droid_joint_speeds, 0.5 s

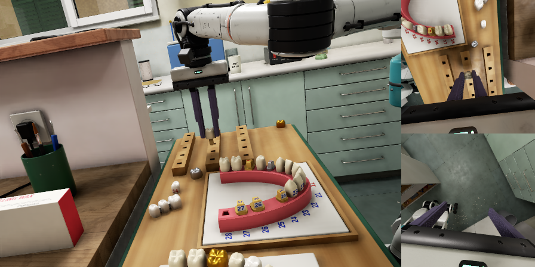R joints 148 62 -128 98 -63 102 -150, 407 -375 261, 0 0 -100, 0 -100 0, 128. L joints 82 81 -75 97 90 -97 146, 411 481 92, 0 0 -100, 76 65 0, 23. Torso joints 354. Base. Camera -113 957 322, 72 -62 -31, -68 -72 -16

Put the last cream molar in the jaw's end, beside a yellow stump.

[0.00, 0.00, 0.00, 0.00, 0.00, 0.00, 0.00, 0.00, 0.02, 0.57, 0.11, 0.12, 0.10, -0.11, -1.55, 0.91, 0.000, 0.000, 0.000, 0.000]
